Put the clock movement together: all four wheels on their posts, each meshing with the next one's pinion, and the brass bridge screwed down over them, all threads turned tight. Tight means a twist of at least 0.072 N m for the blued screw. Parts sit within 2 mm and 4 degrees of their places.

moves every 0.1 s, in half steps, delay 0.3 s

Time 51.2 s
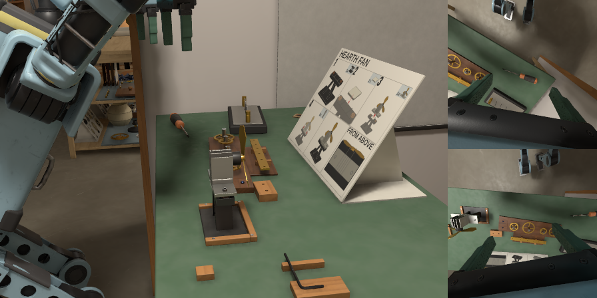C520 R472534506501600500456500590110e464496432 L441539589500600500457500590110e389507640

hold
B501498497
B504493491
B508486482
B511479473
B514474466
B516470462
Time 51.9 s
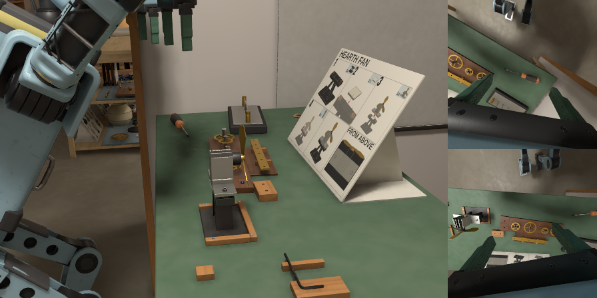C520 R474534502501600500459501591110e465496427 L446539585500600500459500591110e396508638

B517467458
B518466456
B517467457
B516469460
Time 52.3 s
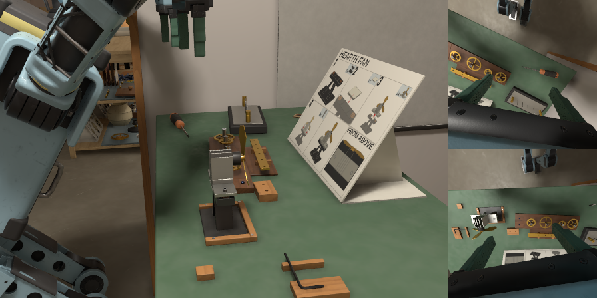C520 R484534480501600500470501595110e466496407 L465539566500600500470500595110e421507624

B514473465
B512478471
B509484478
B506490487
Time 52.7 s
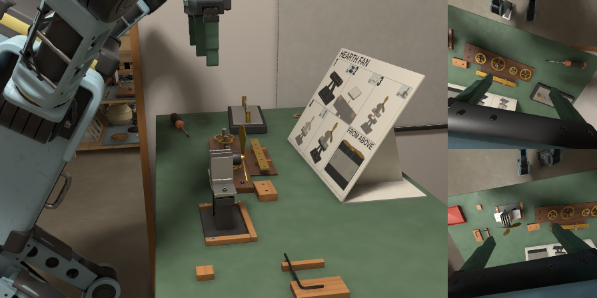C520 R491534455501600500482500598110e464496386 L484539543500600501482499598110e447507607

hold
hold
hold
hold
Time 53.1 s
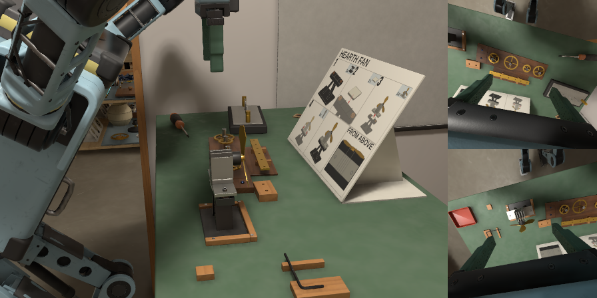C520 R493534446501600500486500599110e463496378 L490539534500600501486499599110e456507600

hold
hold
hold
hold
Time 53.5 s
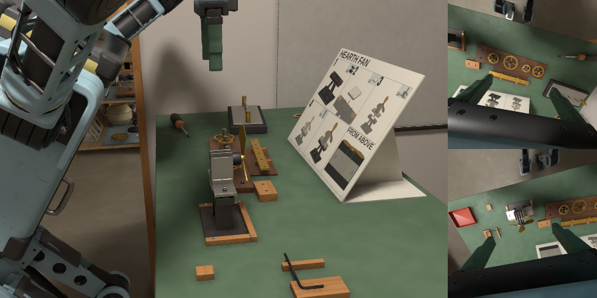C520 R493534447501600500486500599110e463496378 L489539535500600500486500599110e456507600

E512500
E537500
E571500
E601500
E619500
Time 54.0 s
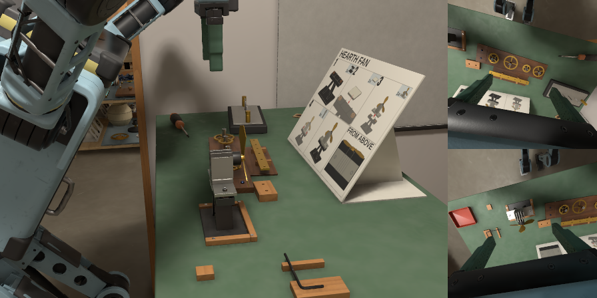C520 R493534447501600500486500599110e463496378 L489539535500600500486500599110e456507600

E620500
E604500
E573500
hold
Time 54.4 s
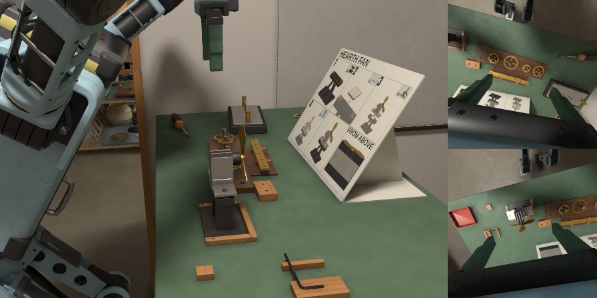C520 R493534447501600500486500599110e463496378 L489539535500600500486500599110e456507600

hold
hold
hold
hold
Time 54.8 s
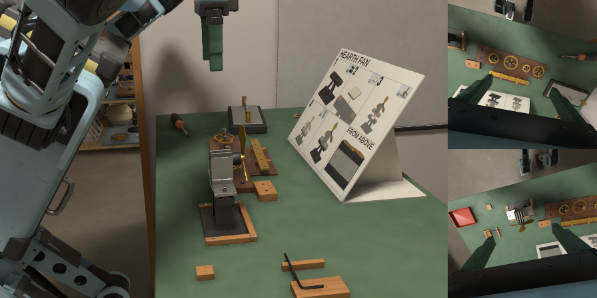C520 R493534447501600500486500599110e463496378 L489539535500600500486500599110e456507600

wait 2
R499506486500504500500 L503512497500500500460
R497514470500508500500 L504528493500502500460
R494524452500514500500 L508546485500504500460
R493530438500518500500 L511560481500506500460
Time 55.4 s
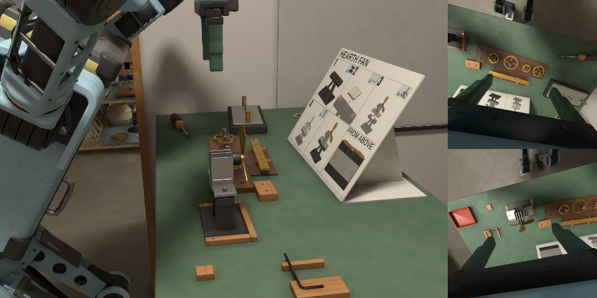C520 R493535446501600500487500599110e463497377 L489540535500600500486500599102e456508600

R492532430500520500500 L513574479500506500460
R491534428499522502500 L514584478500506500471e524530494
R491534428499522502500 L515588476499506502500e525530490
R491532431500520500500 L515586476499506502500
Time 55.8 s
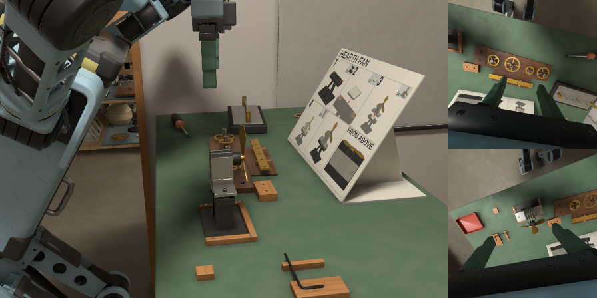C520 R492541433501600500500500600110e458504367 L492553531500600501490499599044e460513599

R493528441500518500500 L514580478498506499500
R494522452499514502500 L513572479498506499500
R495516466499510502500 L510560482500506500500
R497510479500506500500 L509548487500504500500
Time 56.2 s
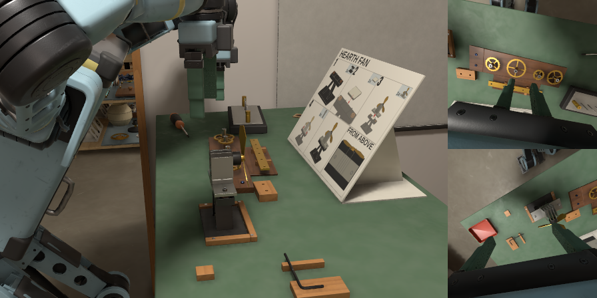C520 R490548418500600500515500599110e451516356 L496572526500600500494500600030e466521597

R499504489 L505534491
L501524496
R499500502 L501512498
hold
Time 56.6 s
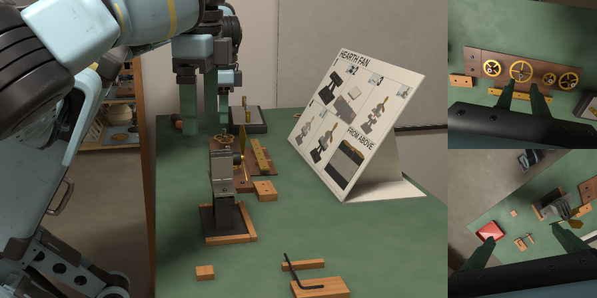C520 R490550413500600500521500598110e448521353 L498583523500600500497500600030e470527595

hold
hold
L502512501
L504528501e503508500
L507544501e506518500
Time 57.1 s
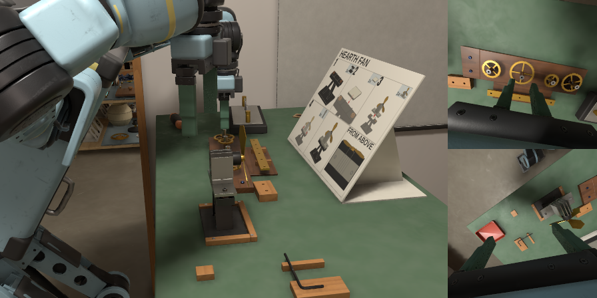C520 R490550413500600500520500598110e448521353 L498585523500600500497500600030e470528594

L507550501e507522498
L504550501
L503544500
L500534500
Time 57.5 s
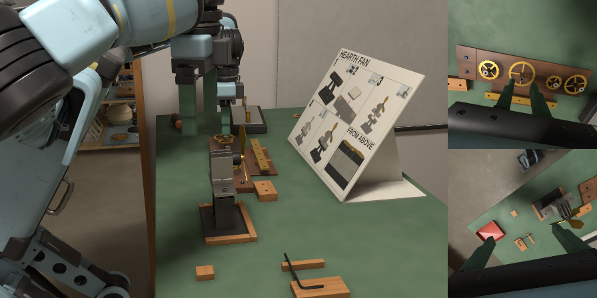C520 R490550413500600500520500598110e448521353 L499590523500600500497500600030e471530594

L500524500
hold
hold
L500500500
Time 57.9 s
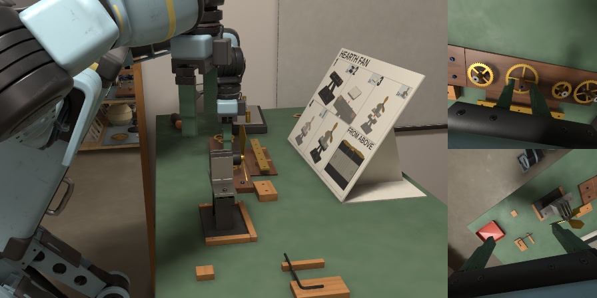C520 R490550413500600500520500598110e448521353 L499600523500600500497500600030e472535594

hold
L500500500500500500470
hold
hold
hold
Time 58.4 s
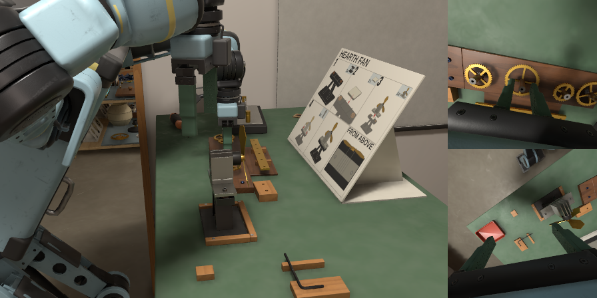C520 R490550413500600500520500598110e448521353 L500602523500600500497500600030e473536594

hold
hold
L500484500
L500464500
L502442504
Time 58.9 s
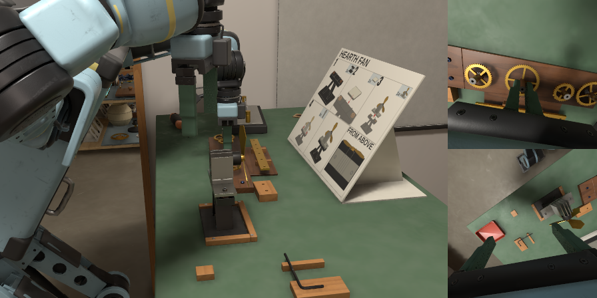C520 R490550413500600500520500598110e448521353 L500602523500600500497500600011e473536594

L504428511e485460508
L506424532
L509430556
L512450580
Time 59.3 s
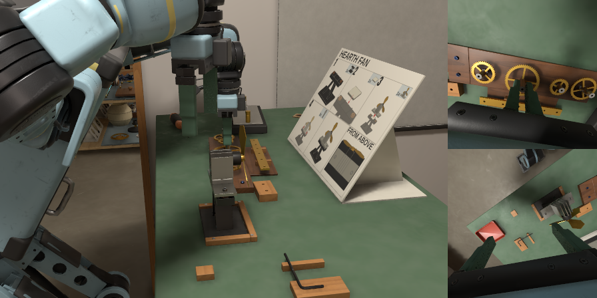C520 R490550413500600500520500598110e448521353 L500594523500600500497500600011e472532595

L516474594
L517490600e450506557
L518498601
L517500600
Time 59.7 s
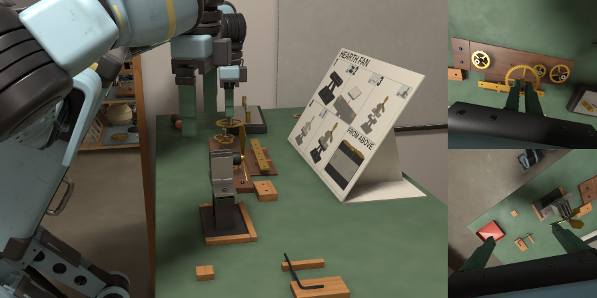C520 R490550413500600500520500598110e448521353 L501579537500600500498500600011e461527606

L515500601
L518500601501500498500
L518500601e458512533
L517500600e459506528
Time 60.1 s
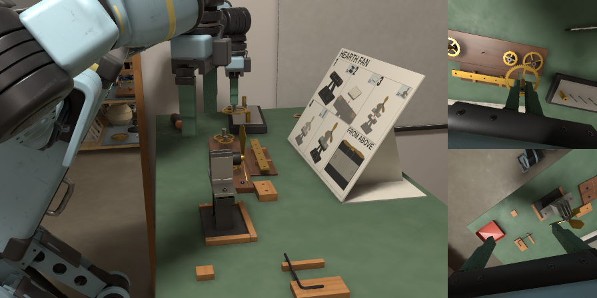C520 R490550413500600500520500598110e448521353 L505578560499600499498501600011e450531617

L515500601e467508522
L517502600e470508519
L518502601
L518500601
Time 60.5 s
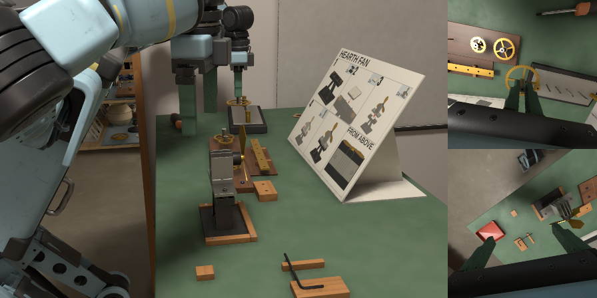C520 R490550413500600500520500598110e448521353 L507578579500600499498501600011e444533622

L517500600
L515502595
L514504587
L513508573
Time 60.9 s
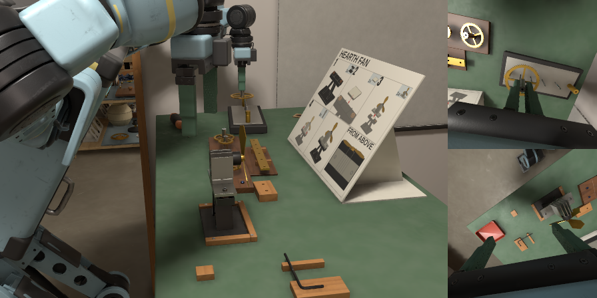C520 R490550413500600500520500598110e448521353 L511579605500600499498501600011e437536626

L509512556
L506516532e500502500
L504518511e497500500
L500512500
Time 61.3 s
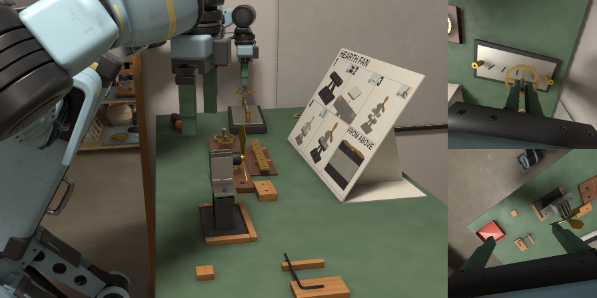C520 R490550413500600500520500598110e448521353 L513580623500600499498501600011e437537626

hold
hold
hold
hold
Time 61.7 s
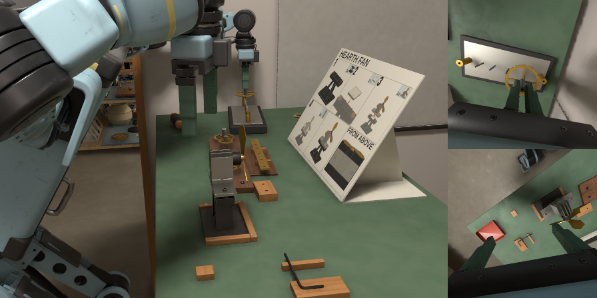C520 R490550413500600500520500598110e448521353 L514583625500600499498501600011e437538626

L502502501
L500506503
L499508504
L499506504
L499506504
L497506503
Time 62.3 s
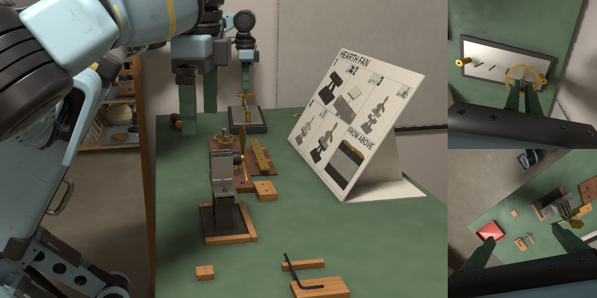C520 R490550413500600500520500598110e448521353 L514584625500600499498501600011e437538626

L499506502
L500506500
L500506500
L500508500
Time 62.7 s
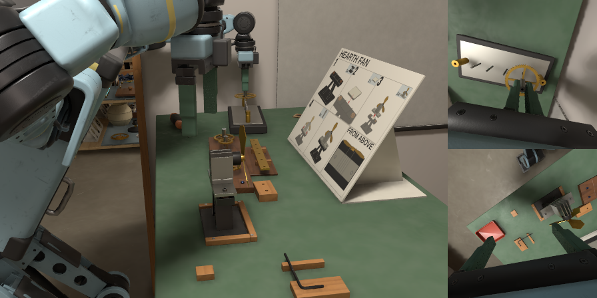C520 R490550413500600500520500598110e448521353 L513585626500600499498501600011e437539626

L500508500
L500510500
L500512500
L500512500
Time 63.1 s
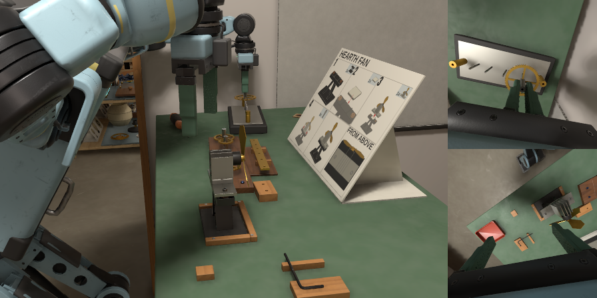C520 R490550413500600500520500598110e448521353 L513587626500600499498501600011e437539627

L500510500
L500510500
L500510500
L500512500
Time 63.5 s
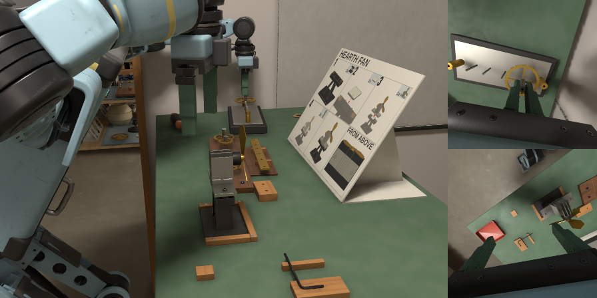C520 R490550413500600500520500598110e448521353 L513589626500600499498501600011e437540627

L500512500
L500510500
L500510500
L500510500
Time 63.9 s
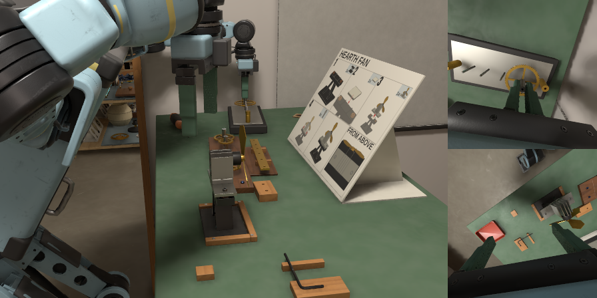C520 R490550413500600500520500598110e448521353 L513592626500600499498501600011e436541627

L500512500
L500512500
L500508500
L500506500
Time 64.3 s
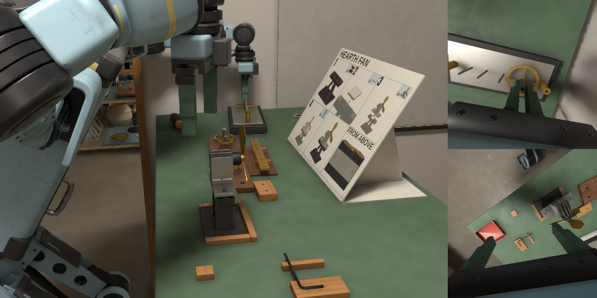C520 R490550413500600500520500598110e448521353 L513594627500600499498501600011e436542627

L500506500
L500506500
hold
hold
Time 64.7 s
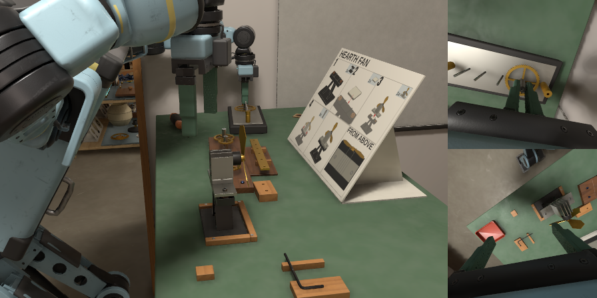C520 R490550413500600500520500598110e448521353 L513596627500600499498501600011e436543627

L500502500500500500511
hold
hold
hold
hold
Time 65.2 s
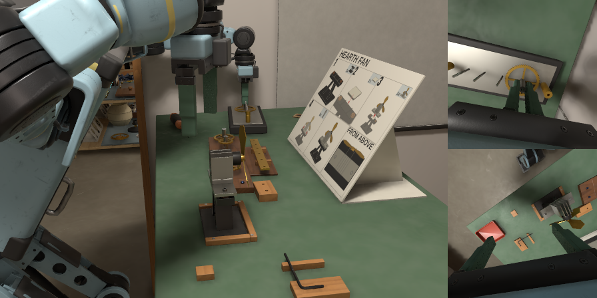C520 R490550413500600500520500598110e448521353 L513597626500600499498501600022e436543627

hold
L500484500500500500508
L500464497
L500442494e501472496
L498430487
L489440458
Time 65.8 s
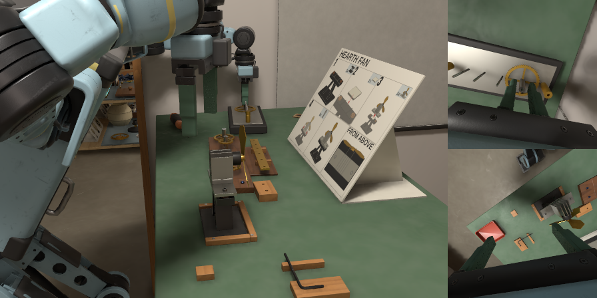C520 R490550413500600500520500598110e448521353 L513595627500600499497501600030e436542627

L481458425
L474478408
L472490401
L472498401e501494498
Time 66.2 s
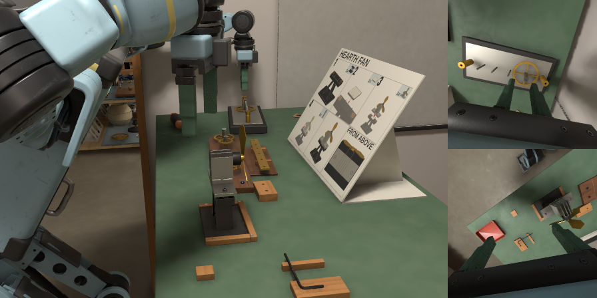C520 R490550413500600500520500598110e449521353 L512582620500600500498500600030e435537627

L473500400e512486492
L473500400
L472502401
L472504401
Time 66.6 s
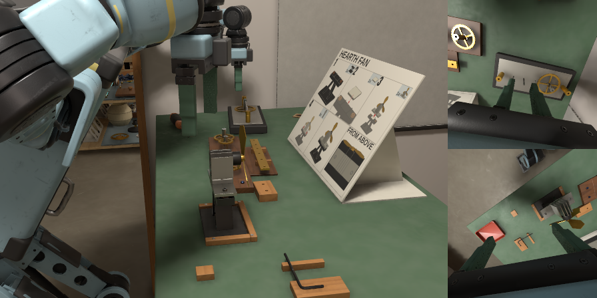C520 R490550413500600500520500598110e448520353 L506579598500600500497500600030e436535626

L472506401
L474516408e533486478
L476526421e531494479
L484536446e524504484
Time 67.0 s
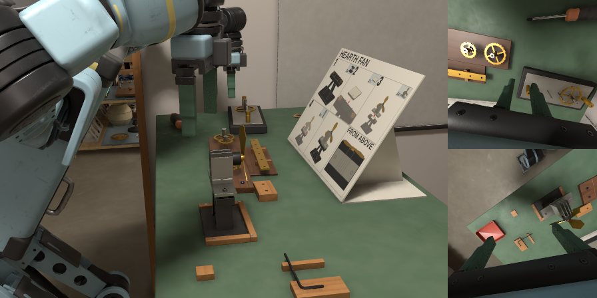C520 R490550413500600500520500598110e448521353 L501580576500600501497499600030e442534623

L492542469
L498536487
L498526496
L500514500
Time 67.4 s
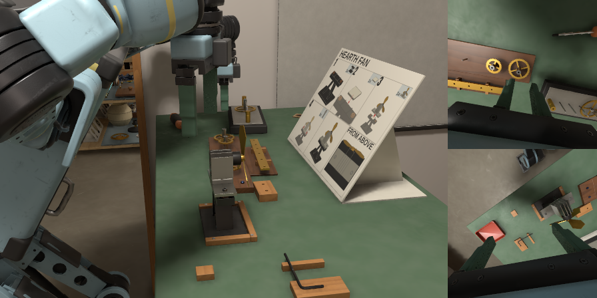C520 R490550413500600500520500598110e449521353 L497587561500600501497499600030e447534620

hold
hold
hold
L499514502
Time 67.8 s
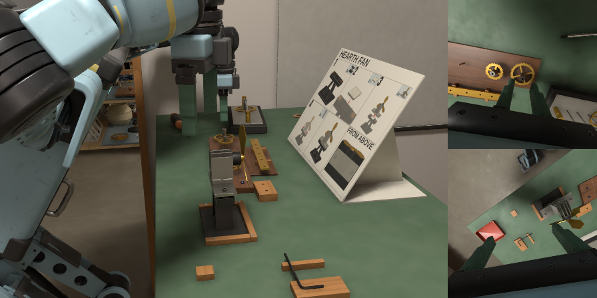C520 R490550413500600500520500598110e449521353 L497591560500600500497500600030e448535620

L499528502
L497536500
L498538499
L500532500
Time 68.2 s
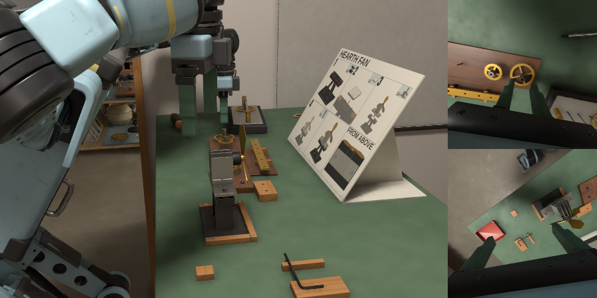C520 R490550413500600500520500598110e449521353 L497594561500600500497500600030e448537620

L500524500
hold
hold
L500500500
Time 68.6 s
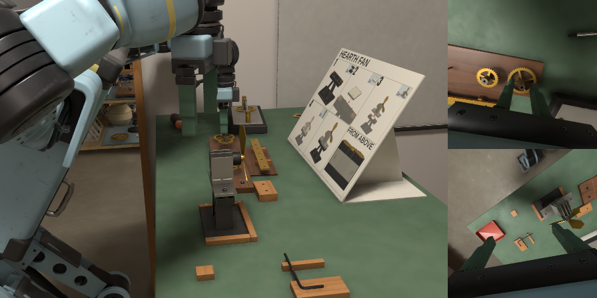C520 R490550413500600500520500598110e449521353 L497601561500600500497500600030e448539620

hold
L500500500500500500470
hold
hold
hold
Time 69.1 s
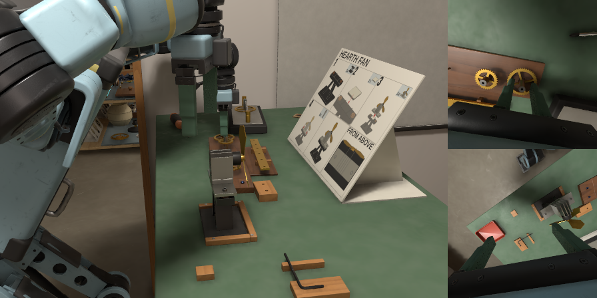C520 R490550413500600500520500598110e449521353 L497602561500600500497500600025e448540620

hold
hold
L500484500
L502466501
L502444504e494474500
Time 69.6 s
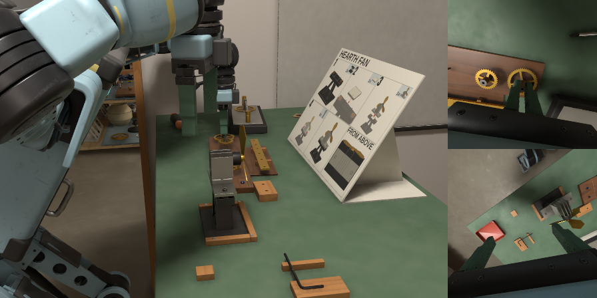C520 R490550413500600500520500598110e449521353 L497602560500600500497500600011e448540620

Re503498500 L505428512e490466499
L514428533e482470505
L520440560
L527456579
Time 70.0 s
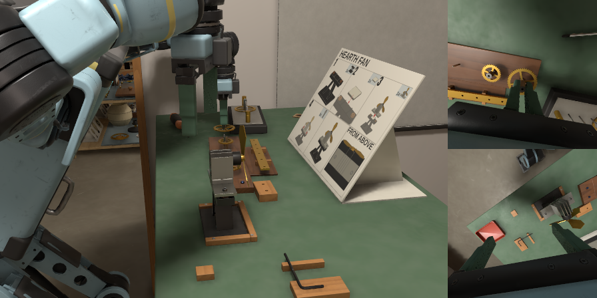C520 R490550413500600500520500598110e448520353 L497592561501600500498500600011e448537620

L530478590
L533492596
L533498596e484504510
L533500596e485502508
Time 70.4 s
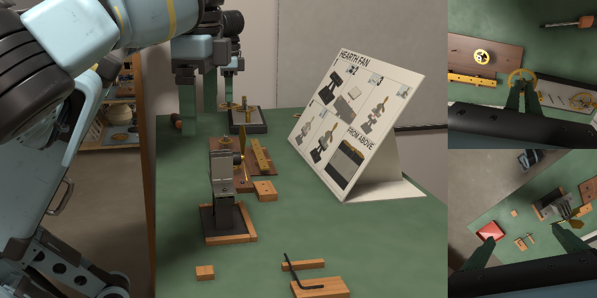C520 R489550413500600500520500598110e449521353 L502580578500600500498500600011e441534624

L533500593e493506505
L530504590e497508503
L528504583503500500500e503506500
L523508568e504504498
